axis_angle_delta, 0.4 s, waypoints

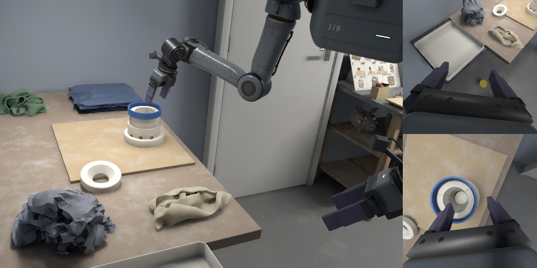R 133 -676 183, 1 -33 -94, -100 -1 -1, 77. L 592 154 298, 20 -71 -67, -98 -13 -14, 94. Base. Camera 1292 282 735, -77 -49 -42, -57 82 9

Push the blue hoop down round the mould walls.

right position: 3.7 2.5 -0.5; rotation: 1.00 0.01 0.00 16.4; gripper: 9.4
left position: 0.0 0.0 0.0
base: 0.0 0.0 0.0
